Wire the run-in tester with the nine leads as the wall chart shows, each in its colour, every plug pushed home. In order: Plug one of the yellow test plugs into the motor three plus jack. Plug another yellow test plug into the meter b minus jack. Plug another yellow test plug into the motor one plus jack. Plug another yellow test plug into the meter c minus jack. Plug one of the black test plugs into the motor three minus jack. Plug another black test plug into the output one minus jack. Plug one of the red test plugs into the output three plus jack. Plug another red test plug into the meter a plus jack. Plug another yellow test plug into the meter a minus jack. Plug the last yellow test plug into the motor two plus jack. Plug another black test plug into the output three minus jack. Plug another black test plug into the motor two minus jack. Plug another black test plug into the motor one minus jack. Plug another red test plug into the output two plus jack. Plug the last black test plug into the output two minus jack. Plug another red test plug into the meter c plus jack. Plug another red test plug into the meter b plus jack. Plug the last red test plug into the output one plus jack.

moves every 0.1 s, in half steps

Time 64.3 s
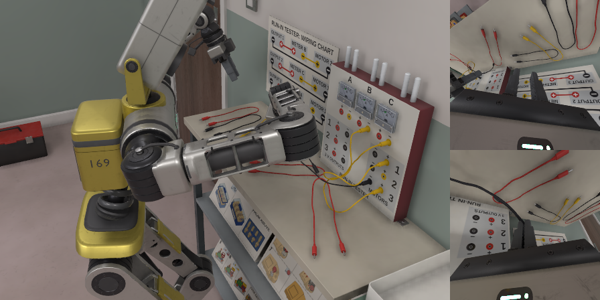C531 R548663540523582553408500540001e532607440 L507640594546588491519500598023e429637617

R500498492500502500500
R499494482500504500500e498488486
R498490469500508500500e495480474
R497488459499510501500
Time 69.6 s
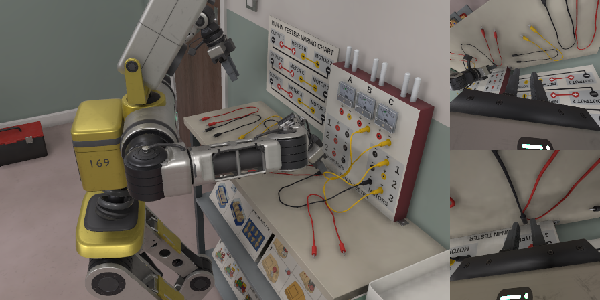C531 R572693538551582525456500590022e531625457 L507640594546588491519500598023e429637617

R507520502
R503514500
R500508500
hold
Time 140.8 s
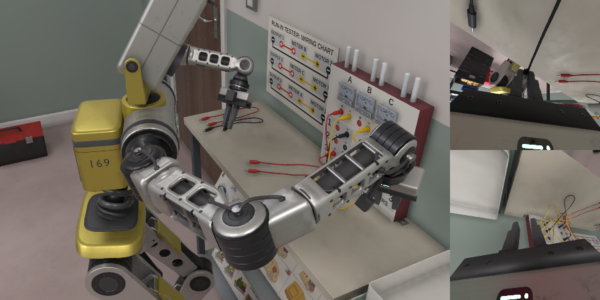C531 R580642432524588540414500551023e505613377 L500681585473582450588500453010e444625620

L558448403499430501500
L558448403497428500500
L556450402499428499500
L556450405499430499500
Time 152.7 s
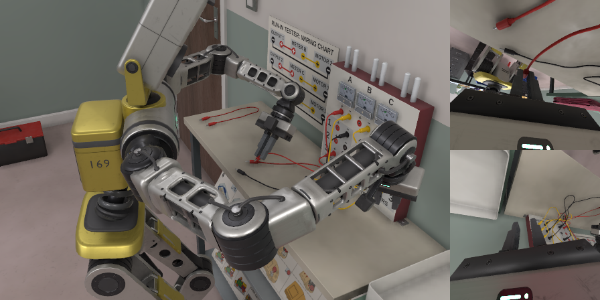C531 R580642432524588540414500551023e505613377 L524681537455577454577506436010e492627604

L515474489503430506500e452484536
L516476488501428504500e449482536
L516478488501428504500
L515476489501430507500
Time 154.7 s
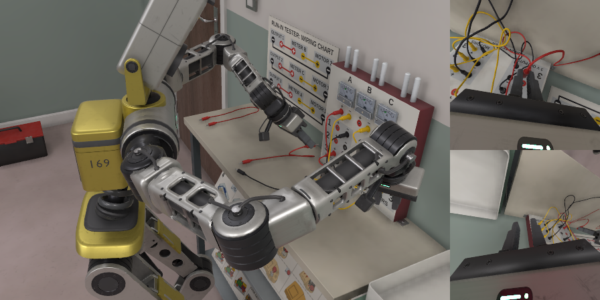C531 R580642432524588540414501551023e505613377 L563670536567574503467525591010e496617600

L559508522497474500500
L549504520
L540500517500498500500
L532500514
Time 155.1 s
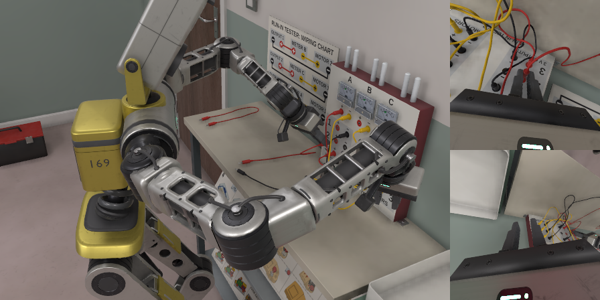C531 R580642432524588540414501551023e505613377 L574670540567574508460526588010e500618596

L524500511e501496499
L515500508e501496499
L510500505e503496494
L507500502
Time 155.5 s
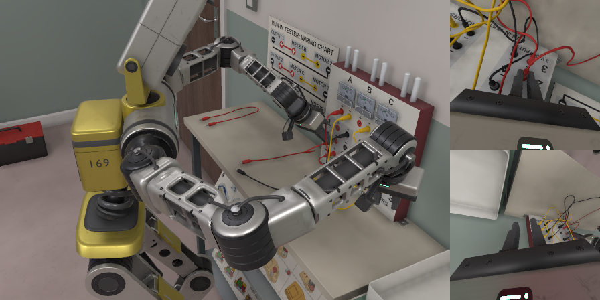C531 R580642432524588540414501551023e505613377 L577670541567574508460526588010e500618596

hold
hold
hold
L504500502
L511500506502500496500
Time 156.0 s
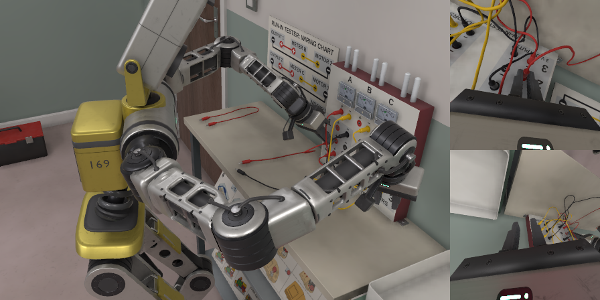C531 R580642432524588540414501551023e505613377 L577670542567574508460526588010e500618596

L521500511503498494500
L522498512502498496500
L524498514500498494500
hold
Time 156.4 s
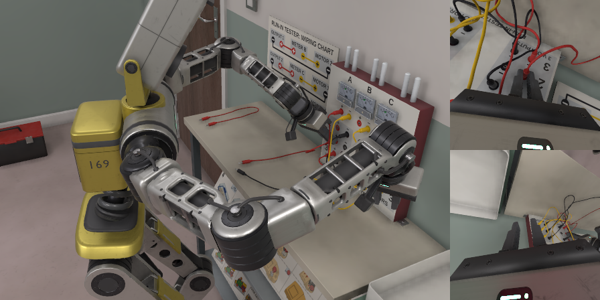C531 R580642432524588540414501551023e505613377 L579670543568573509460526588010e501618596

L515498511502498496500
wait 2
L518498513
L522498515503498494500
hold
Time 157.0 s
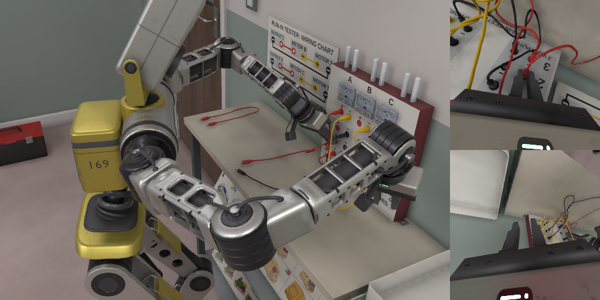C531 R580642432525588540414501551023e505613377 L579670543568573509461525588010e501618595

hold
hold
hold
R501502504 L519498515500496494513
R492506515501494501500 L518498513
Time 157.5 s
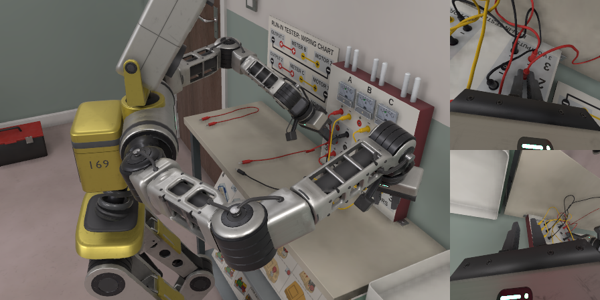C531 R580642432524588540414501551023e505613377 L580670543568572509461526588013e501618595

R480508532503488500500 L514498509502498496500
R462514557504480499500 L507502510503498500500
R446520580506474497500 L500500508501500501500
R437522591506470497500e503506500 L490496504
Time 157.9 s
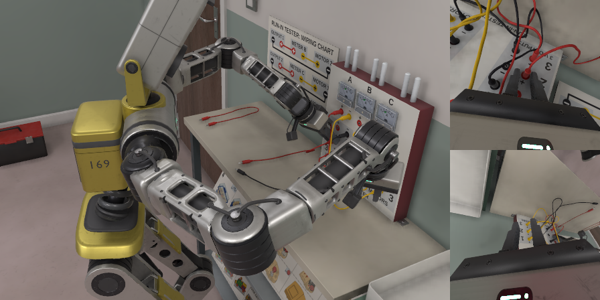C531 R572645443519587546408500538023e505615376 L580670542568573509461526588023e501618595

R431522596507466499500e506500503 L479492498500500500500
R428522596509466498500 L465486489
R430522595507466499500 L454482485
R430522595508466500500 L441478492501504501500
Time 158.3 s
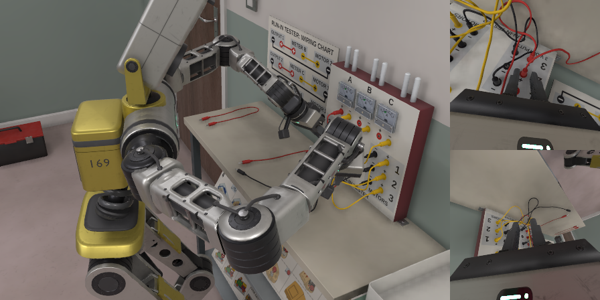C531 R556650465508584554401500513023e508616379 L573667541568573509461526588023e499617597

R431522596508466500500 L429478506501508504500
R428522596508466500500e538504535 L422474531504514507500e439480551
R428522596508468500500e541506541 L420472558507520510500
R430522595508468500500e545508551 L418470573507524513500
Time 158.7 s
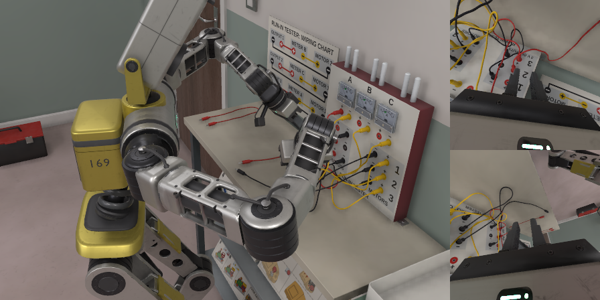C531 R540655486493580559401500488023e516617387 L556661547566575504469521593023e486613608

R433524595507466502500e549510561 L418468579507526513500
R431522596508466503500e550516571 L419468580508526512500
R431522596508468503500e547518577 L419468580510526510500
R431522594508468503500 L418468582511526512500
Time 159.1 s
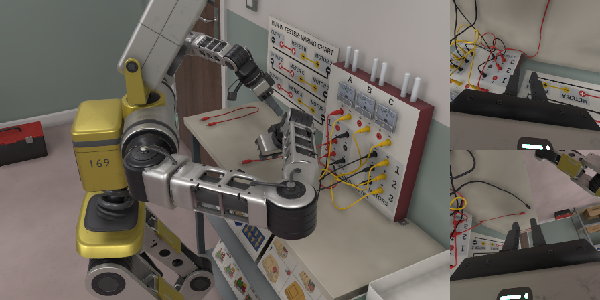C531 R524660507476577560407500463023e527620403 L538654564559581497486514598023e457617619

R430522595508466503500 L419468583511526512500
R431522596507468505500 L419468583510526510500
R434524594507468505500e523528607 L419468583510526510500
R449534583506472503500e513526597 L420470579511524509500
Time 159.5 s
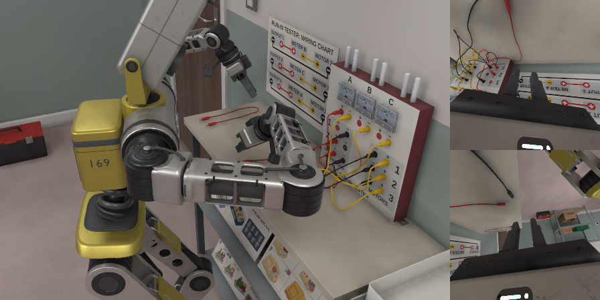C531 R508665528458572555420499440023e534627426 L519647582552585492505506600023e432626619

R470548571506478503500 L428472572511522509500
R501566554504486502500 L447478555510516507500
R524576535 L465486535505512506500
R528566518500500500500 L484494518503506503500
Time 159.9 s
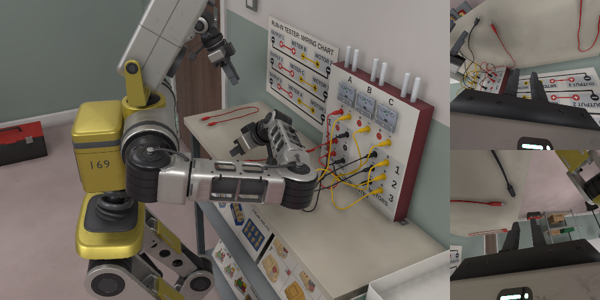C531 R507679541451571551427500431023e533637440 L507642594546588491518501598023e423633616

R522544509 L495498507
R514522503
L500500500
hold
hold
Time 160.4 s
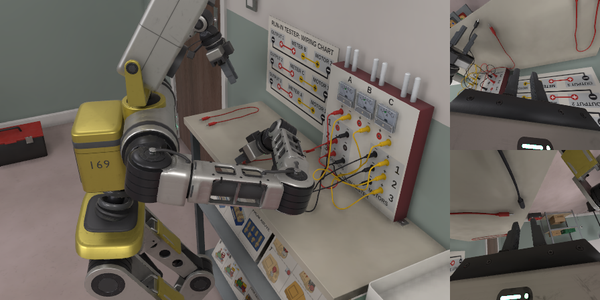C531 R510685542451571551427500431023e532641442 L506642594546588491518500598023e423633616

hold
R500510500
R501522499500502500500e497506500
R500532497e496510498
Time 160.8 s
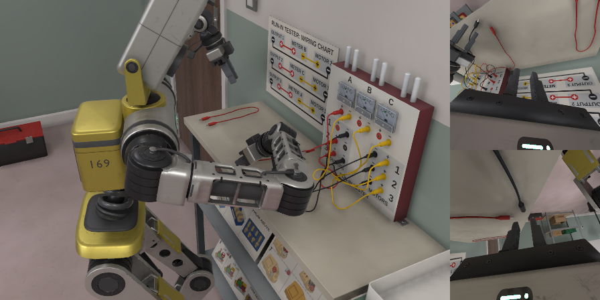C531 R510688542452571552427500432023e532642442 L506642594546588491518500598023e423633616

R502538496500502500500e496514498
R501536499e496518498
R501528499500502500500
R500520500
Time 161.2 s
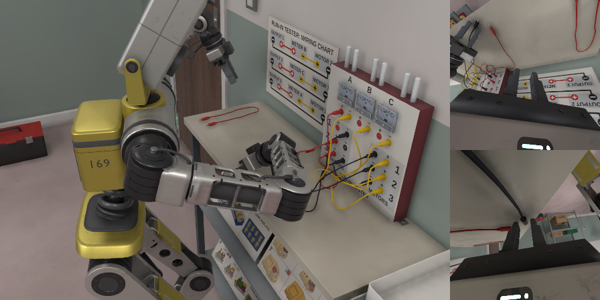C531 R510695541452570552426500433023e531645441 L506642594546588491518500598023e422632616

R500514500
R499508501
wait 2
R500504500500500500477
hold
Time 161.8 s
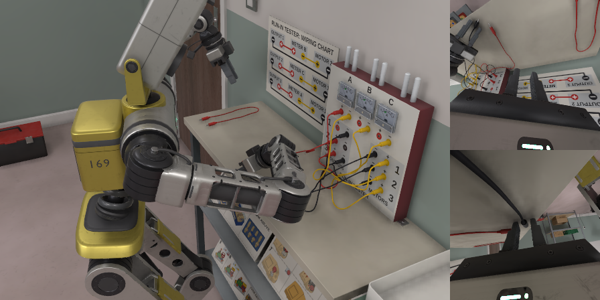C531 R510696541452570553426500433023e531646441 L506642594546588491518500598023e422632616

hold
hold
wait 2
R500494500
R497484500
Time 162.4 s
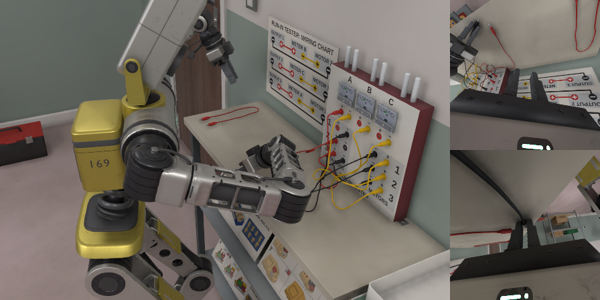C531 R510696541452570553426500433010e531646441 L506642594546588491518500598023e422632616

R487466495
R478456488499502501500
R474458478496512504500
R476464471494524508500e509460459
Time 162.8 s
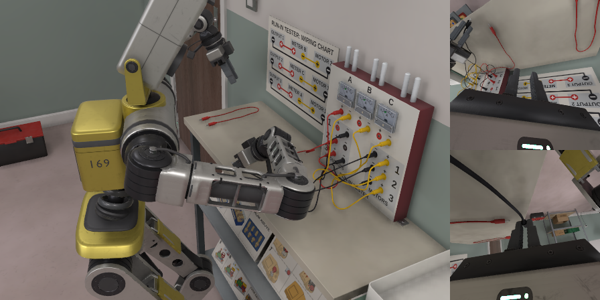C531 R506688539454571553423498436010e532641437 L506642595546588491518500598023e422632616

R496468466492540515500
R518472464489552521500
R531472466489560524500
R537474466492564527500e495454442
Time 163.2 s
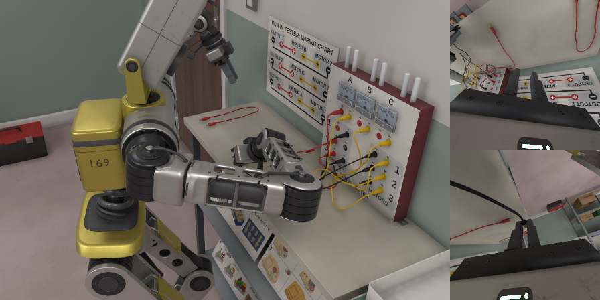C531 R509681531466569564406483470010e533632425 L506642594546588491518500598023e422632616

R538474465496564528500 Le506504500
R538474465499564528500
R537472466502564528500
R537472466505564528500
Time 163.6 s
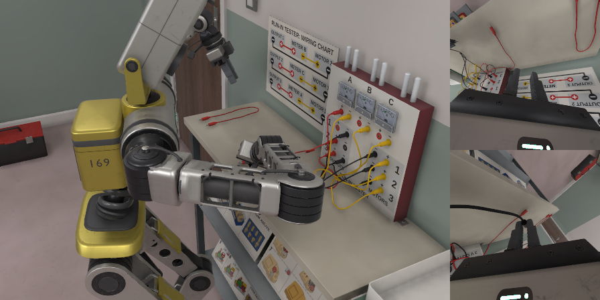C531 R517675523487565575409462517010e531623412 L506642594546588491518500598023e423633616

R541476468507564526500
R548478472510562523500
R564482484512556522500
R582490498513550518500
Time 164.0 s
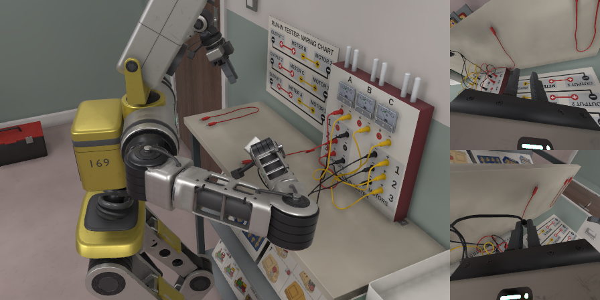C531 R528670518511559580433445550010e526629402 L506642594546588491518500598023e423633616

R600498511512542513500
R608502520511538509500e509526524
R614504523511536509500
R614502523511534509500
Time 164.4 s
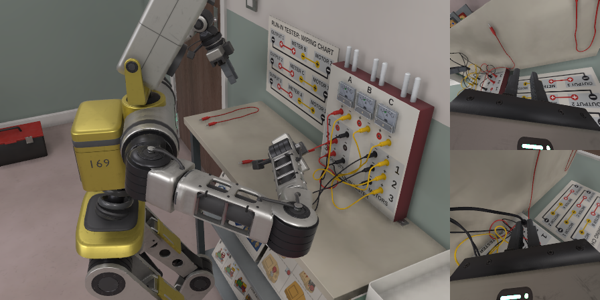C531 R552670521530554578456435562010e528636407 L506642594546588491518500598023e423633616

R605502523511530506500
R592502523508524503500
R576502523506516500500e513502540
R559500522503508500500
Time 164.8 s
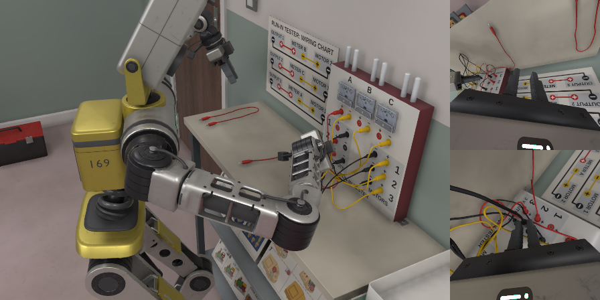C531 R572671527542550575470430564010e530639416 L506642594546588491518500598023e423633616

R545498519
R536500516
R528500512
R519500509
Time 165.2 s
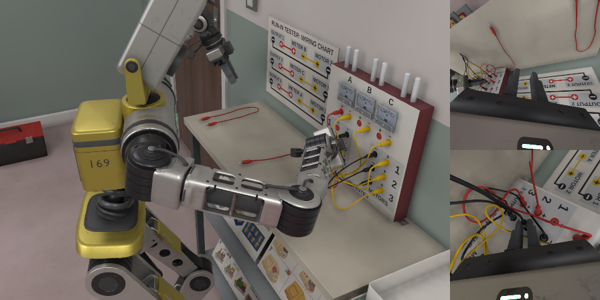C531 R580671530543550575471429564010e532637422 L506642594546588491518500598023e423633616

R514500506
R513502505
hold
R504502502
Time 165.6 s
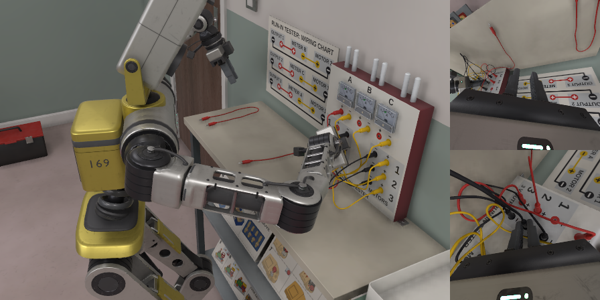C531 R582670531543550575471429564010e532636423 L506642594546588491518500598023e423633616

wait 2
R514502506501502499500
R522502509502504496500
R528502510502504496500
R527500508502504496500
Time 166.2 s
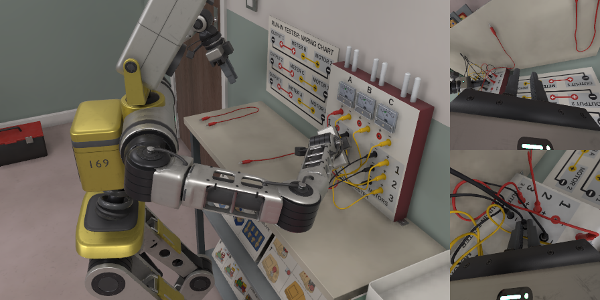C531 R584670532544549575471429564010e532637424 L506642594546588491518500598023e423633616

R527500508
hold
hold
R524500505502504496513 L506508497500510500500
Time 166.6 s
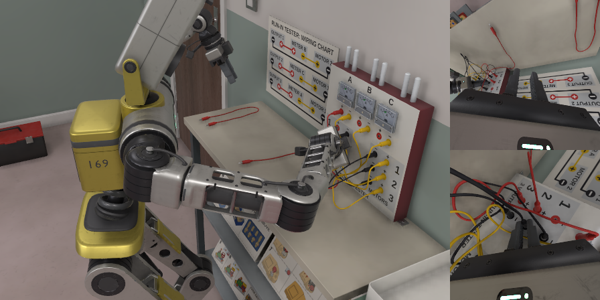C531 R584670532544550575470429564010e532637424 L506642594546588491519500598023e423633616

R521500505 L507516490499524499500
R513502505501502499500 L509528481499544499500
R494506503500500503500 L507536472499560499500
R486502497499498501500 L508540468497568497500
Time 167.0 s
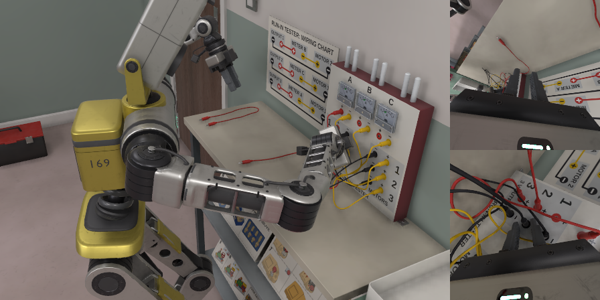C531 R584670532544550575471429564023e533637424 L508648589541587474554500584023e422633615

R476496486500498500500 L507540463497572497500
R468488475 L509538462497572497500
R459484467e490492454 L509540462497572497500
R449472463e488486449 L507542463497574497500
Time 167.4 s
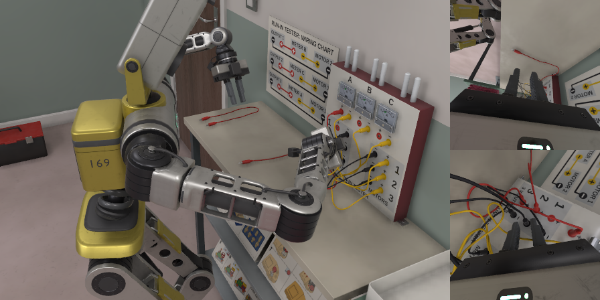C531 R577667526544549575471429564023e531637417 L509658581522586454590501543023e427630617

R442456464 L507540463499574499500
R440434468 L507540463497574500500
R445414470499498501500 L508542465496572498500
R456414461494494500500 L508540465496572498500
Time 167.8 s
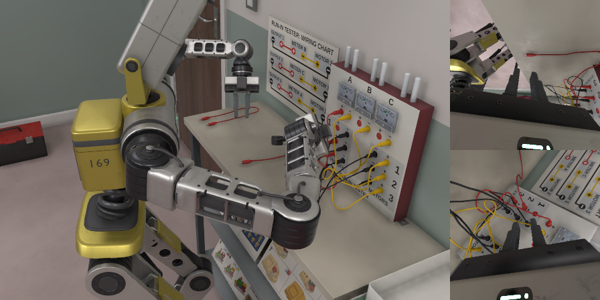C531 R564652518543550575470430564023e528631407 L511667573493584447599500488023e443623620

R469426449490490498500 L507540463497574500500e597472492
R493452425482482498500 L507540463497574500500e597472487
R511476403475474496500 L508540465497572500500e601476477
R521490388470468495500 L509542462499572501500
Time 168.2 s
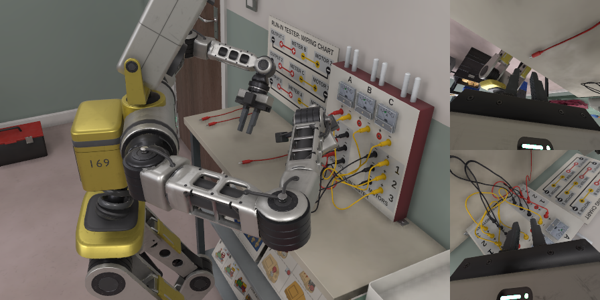C531 R564643500534560572458441569023e522620394 L513676565464583457577500436023e465617617

R527496382468466492500 L509540462499572501500
R529498381469468490500 L508538465499570501500
R527500382468470489500 L507536469499564501500
R529500381468470489500e474486475 L505526476499548501500
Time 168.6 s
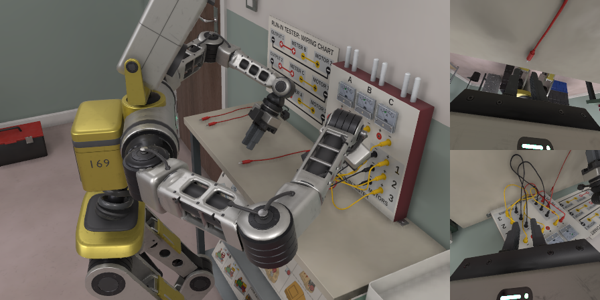C531 R570643474524574563438462569023e514620385 L515684557446582479536500407023e486618608

R529498381468470489500 L502518485499530501500e536500475
R529498381468470486500 L500508492500514500500
R527500382469472485500 L501502499
R527502385471474483500
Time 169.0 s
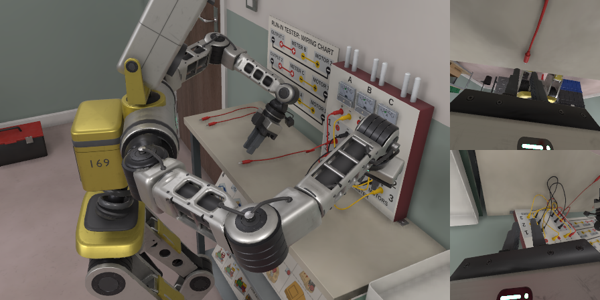C531 R577643447521585549421485559023e510617380 L515686556444582485527500404023e491618605

R525498395474478483500
R519498420481484488500
R513500450488490492500
R508500476493494495500 L500500500
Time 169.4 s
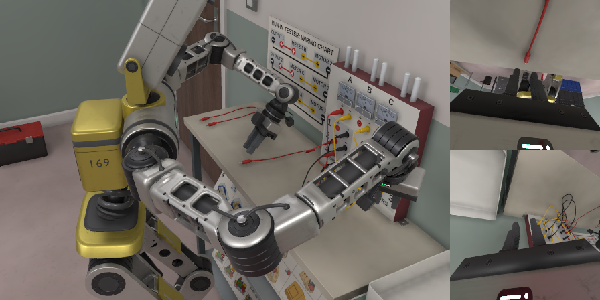C531 R581642432523588541414499551023e507617378 L515686556444582484527500404023e491618605

R502500493497498497500
hold
hold
hold
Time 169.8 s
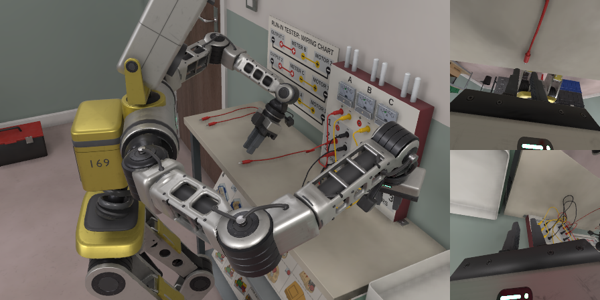C531 R581642432524588540414500551023e507617378 L515686556444582484527500404023e491618605

L499510501
L497522500500498500500
L496532498
L494536500500496500500
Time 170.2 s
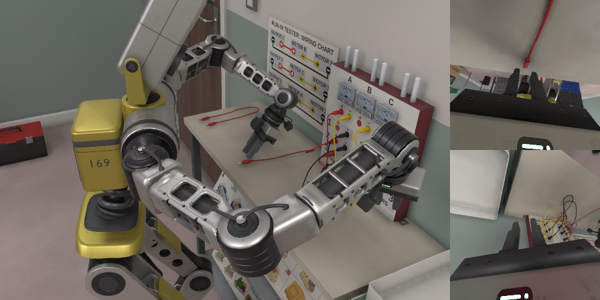C531 R581642432524588540414500551023e507617378 L514691556444582484528500404023e491620605

L497534500
L500528500
L500520500
L500514500
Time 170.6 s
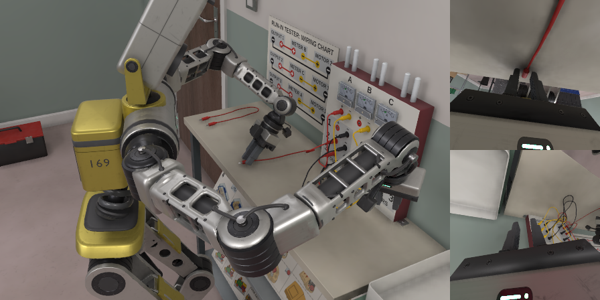C531 R581642432523588540414500551023e507617378 L514697556445582483529500404023e491623605

L500508500
L500504500499500499477
hold
hold
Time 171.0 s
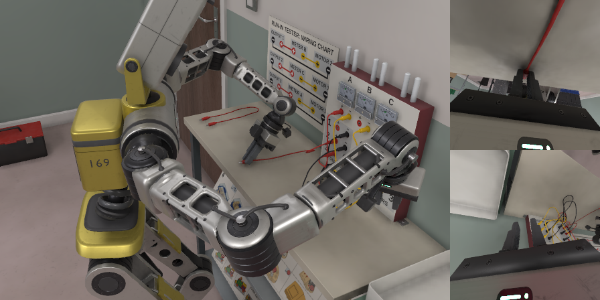C531 R581642432524588540414500551023e507617378 L514697556445582483529500404010e491623605

hold
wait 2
L500496497
L500484497
L503460494500492500500e491476505
